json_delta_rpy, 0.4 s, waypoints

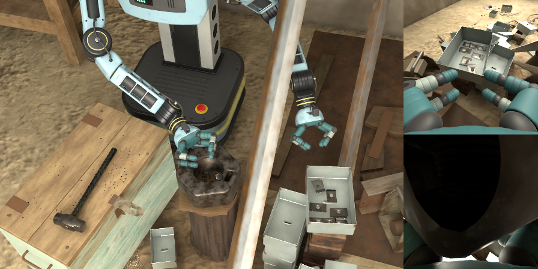R 503 278 464, 64 77 -4, -77 64 0, 38, tips 19 -27 111, 19 27 112, -19 28 112, -19 -28 112. L 316 572 380, 72 40 -56, 49 -87 1, 37, tips 19 27 111, 19 -27 111, -19 -27 111, -19 27 111. Camera 1283 630 1647, -57 -26 -78, -32 94 -8

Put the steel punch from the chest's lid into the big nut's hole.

{"right": {"position": {"x": -11.7, "y": -14.5, "z": 78.5}, "rotation": {"roll": -0.1, "pitch": 0.2, "yaw": -0.1}, "grip": 0.35, "thumb": {"thumb_x": 0.0, "thumb_y": -0.1, "thumb_z": 0.1}, "index": {"index_x": 0.0, "index_y": 0.5, "index_z": -0.5}, "middle": {"middle_x": 0.0, "middle_y": 0.7, "middle_z": -0.3}, "ring": {"ring_x": 0.0, "ring_y": -0.4, "ring_z": -0.3}}, "left": {"position": {"x": 0.0, "y": 0.1, "z": -0.1}, "thumb": {"thumb_x": 0.0, "thumb_y": 0.7, "thumb_z": 0.1}, "index": {"index_x": 0.0, "index_y": -0.4, "index_z": 0.1}, "middle": {"middle_x": 0.0, "middle_y": -0.3, "middle_z": 0.1}, "ring": {"ring_x": 0.0, "ring_y": -0.5, "ring_z": -0.1}}}
